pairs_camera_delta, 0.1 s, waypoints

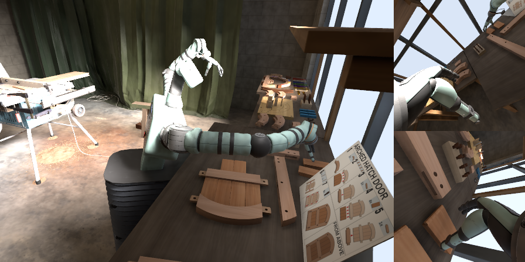R 574 120 1121, 38 89 25, 36 -39 85, 76, tips 13 -5 105, 18 84 105, 4 83 105. L 106 -361 1452, -2 90 43, -99 -7 11, 81, tips 13 10 103, 18 -89 104, 3 -90 105. Base. Camera 641, 1 -90 -43

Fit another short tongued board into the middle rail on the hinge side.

R: position x=+3 y=+3 z=+1 rotation rx=+0.2 ry=-0.6 rz=-1.0 grip=-1 thumb thumb_x=+0 thumb_y=+0 thumb_z=+0 middle middle_x=+0 middle_y=+0 middle_z=+0 | L: position x=-1 y=+0 z=-1 | base forward=+0 left=+0 turn_left=+0.0
